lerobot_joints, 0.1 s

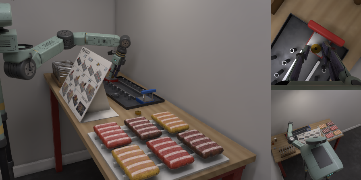R joints -47 107 99 70 82 106 -149, 781 198 46, -22 28 -93, 78 62 0, 38. Torso joints 611. Base. Camera 220 -1286 505, 42 84 -34, 90 -43 5
{"j1.pos": -46.9, "j2.pos": 106.8, "j3.pos": 98.9, "j4.pos": 69.8, "j5.pos": 82.0, "j6.pos": 105.9, "j7.pos": -148.5, "grip.pos": 32, "t1.pos": 611.0, "forward.pos": 0.0, "left.pos": 0.0, "turn_left.pos": 0.0}

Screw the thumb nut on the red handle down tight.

{"j1.pos": -49.1, "j2.pos": 106.5, "j3.pos": 97.2, "j4.pos": 71.6, "j5.pos": 81.3, "j6.pos": 103.9, "j7.pos": -148.8, "grip.pos": 32, "t1.pos": 611.0, "forward.pos": 0.0, "left.pos": -0.2, "turn_left.pos": 0.0}
